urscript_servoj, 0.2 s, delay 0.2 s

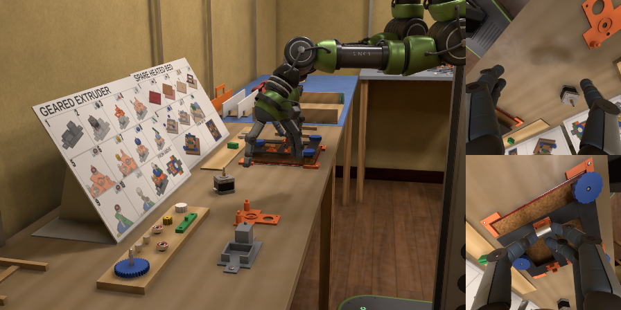R joints -36 -8 97 -33 -69 -116, 402 -51 60, -4 2 -100, -93 36 4, 12, tips 0 -16 144, 12 19 147, -12 9 144. L joints 13 -21 113 -23 -58 -142, 369 327 97, 0 0 -100, 71 71 0, 122, tips 0 70 146, 12 -69 147, -12 -69 147. Torso joints 788. Base. Camera 146 1482 444, 26 -93 -28, -97 -26 -2
servoj([-0.6270, -0.1419, 1.6881, -0.5763, -1.2112, -2.0271]) # right
rq_move(230) # right
set_thumb([0.000, -0.016, 0.144]) # right
set_index([0.012, 0.019, 0.147]) # right
set_middle([-0.012, 0.009, 0.144]) # right
servoj([0.2332, -0.3672, 1.9727, -0.4060, -1.0184, -2.4776]) # left
rq_move(9) # left
set_thumb([0.000, 0.070, 0.146]) # left
set_index([0.012, -0.069, 0.147]) # left
set_middle([-0.012, -0.069, 0.147]) # left
set_torso([0.788])
set_base([0.000, 0.000, 0.0000])

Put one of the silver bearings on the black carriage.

servoj([-0.6261, -0.1365, 1.6503, -0.5833, -1.1836, -2.0084]) # right
rq_move(255) # right
set_thumb([0.000, -0.009, 0.141]) # right
set_index([0.012, 0.006, 0.142]) # right
set_base([0.000, 0.000, 0.0001])
